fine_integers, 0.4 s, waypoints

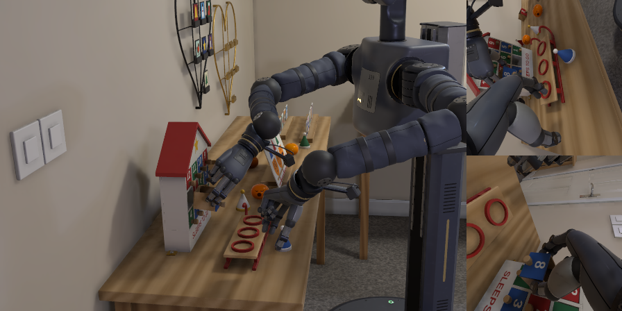R 615 207 144, 61 -26 -75, 40 92 0, 45, tips 15 14 124, 23 75 126, 6 75 126, -10 42 56, -22 41 51. L 517 396 106, 42 0 -91, 0 100 0, 72, tips 15 -3 124, 24 -90 125, 6 -90 126, -10 -40 66, -21 -39 59. Base. Camera 845 1582 667, -19 -94 -29, -98 21 -4
61505,20655,14391,4911,23729,-1836,4532,1521,1427,12429,2325,7465,12552,615,7452,12562,-1040,4184,5599,-2177,4147,5086,51685,39619,10573,7,27060,33,7200,1488,-321,12446,2375,-9004,12550,597,-9036,12560,-968,-3994,6598,-2102,-3911,5939,0,0,0

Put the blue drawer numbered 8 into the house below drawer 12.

61871,20512,14380,4809,23605,-1786,3039,1421,3327,12129,2239,6615,12424,599,6489,12320,-1040,4284,5598,-2108,4098,5153,51681,39533,10619,11,27063,39,7241,1494,-328,12448,2372,-9020,12549,593,-9051,12561,-971,-3995,6601,-2161,-3911,5961,0,0,1
